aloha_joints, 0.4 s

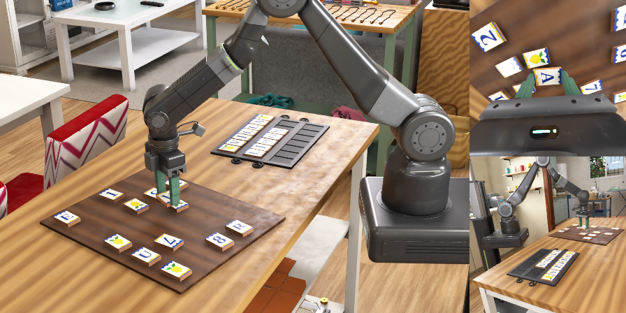R joints -6 51 76 0 52 -32, 623 -8 60, 0 0 -100, -61 79 0, 55. Torso joints 456. Camera 353 1395 834, 7 -90 -43, -100 -7 -2
[-0.102, 0.894, 1.335, 0.002, 0.911, -0.553, 0.50, 0.456]

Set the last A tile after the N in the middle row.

[0.009, 0.838, 1.427, 0.004, 0.873, -0.359, 0.38, 0.456]
